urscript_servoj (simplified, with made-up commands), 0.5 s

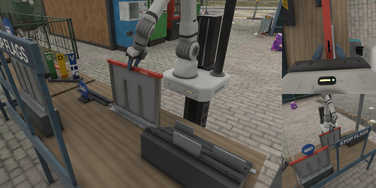R joints 1 3 132 -35 48 -71, 413 -99 1084, 3 -43 -90, -100 -8 0, 44. Torso joints 553. Base. Camera 997 616 1415, -59 -66 -48, -74 68 -3
servoj([0.0123, 0.0488, 2.3081, -0.6077, 0.8391, -1.2395])
rq_move(152)
set_torso([0.553])
set_base([0.000, 0.000, 0.0000])

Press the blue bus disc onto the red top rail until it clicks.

servoj([0.0167, -0.0167, 2.2548, -0.5550, 0.9367, -1.3272])
set_base([0.000, 0.000, 0.0004])
